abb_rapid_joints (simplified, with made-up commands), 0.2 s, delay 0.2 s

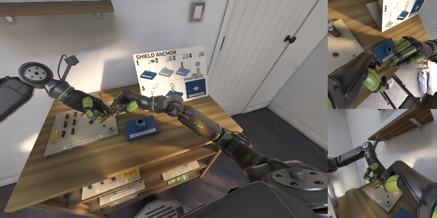R joints 35 29 -37 118 -112 35 -149, 443 46 184, -4 89 -44, 79 31 54, 0, tips 15 40 125, 17 55 126, 6 44 68, -10 41 61, -21 40 55. L joints 81 39 -69 87 115 -88 53, 432 79 162, -76 -43 -49, -64 36 68, 19, tips 17 -23 107, 17 -72 108, 6 -44 67, -10 -41 59, -22 -40 54. Torso joints 367. Base. Camera 99 -26 498, 66 -23 -71, -33 -94 0
T_ROB_R: MoveAbsJ [34.9,29.3,-36.9,117.8,-111.5,34.7,-148.7], v10, fine, tool0;
T_ROB_R: g_MoveTo 0.0;
T_ROB_R: Set_thumb [15.0,39.9,124.7];
T_ROB_R: Set_index [16.6,55.0,125.7];
T_ROB_R: Set_middle [6.3,43.8,68.0];
T_ROB_R: Set_ring [-9.8,41.4,60.9];
T_ROB_R: Set_little [-21.3,40.4,54.9];
T_ROB_L: MoveAbsJ [80.7,38.7,-68.9,87.0,114.8,-87.8,52.7], v10, fine, tool0;
T_ROB_L: g_MoveTo 19.4;
T_ROB_L: Set_thumb [17.2,-23.3,107.1];
T_ROB_L: Set_index [17.4,-71.6,107.8];
T_ROB_L: Set_middle [6.4,-43.7,67.3];
T_ROB_L: Set_ring [-10.3,-41.3,59.1];
T_ROB_L: Set_little [-22.0,-40.5,53.5];
Set_torso [367.0];
Set_base [0.0,0.0,0.0];

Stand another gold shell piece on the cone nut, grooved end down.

T_ROB_R: MoveAbsJ [36.0,29.7,-36.8,118.2,-112.7,37.2,-146.3], v30, fine, tool0;
T_ROB_R: g_MoveTo 0.4;
T_ROB_R: Set_thumb [15.8,45.0,123.0];
T_ROB_R: Set_index [16.6,51.1,124.0];
T_ROB_R: Set_middle [6.3,43.8,67.9];
T_ROB_R: Set_ring [-9.8,41.6,60.8];
T_ROB_R: Set_little [-21.0,40.4,54.7];
T_ROB_L: MoveAbsJ [86.9,39.2,-72.1,83.0,107.5,-93.5,56.8], v200, fine, tool0;
T_ROB_L: g_MoveTo 20.8;
T_ROB_L: Set_thumb [17.0,-22.6,107.2];
T_ROB_L: Set_index [16.8,-71.7,107.8];
T_ROB_L: Set_middle [6.4,-43.8,73.2];
T_ROB_L: Set_ring [-10.2,-41.1,64.2];
T_ROB_L: Set_little [-21.6,-39.6,58.2];
